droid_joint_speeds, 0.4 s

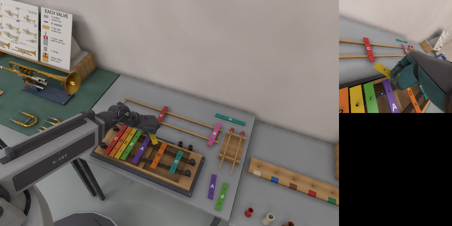R joints -5 73 3 -28 -41 50, 626 9 104, 6 2 -100, 89 -46 4, 4, tips 16 40 120, 22 55 121, 6 63 123, -8 29 65, -17 31 57. Torso joints 701. Base. Camera 205 -495 1000, 48 43 -76, 68 -74 1

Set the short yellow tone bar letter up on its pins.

[0.16, -0.02, 0.025, -0.44, -0.63, 1.14, 1.00, 0.000, 0.000, 0.000, 0.000, 0.000, 0.000, 0.000, 0.000, 0.000, 0.000, 0.000, 0.000, 0.000, 0.000, 0.000, 0.000, 0.000, 0.000, 0.000]
